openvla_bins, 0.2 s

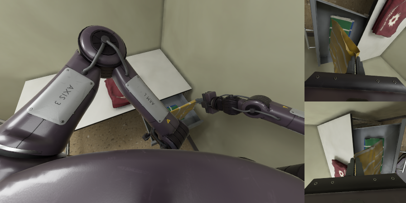R 286 -5 633, -26 -10 96, 30 94 18, 3. L 49 82 578, 7 -17 98, -54 -83 -11, 3. Base. Head 0 57. Camera 1565, 0 -54 -84

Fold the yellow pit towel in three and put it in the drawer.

128 128 128 128 128 128 13 128 128 128 128 128 128 10 128 128 128 128 128
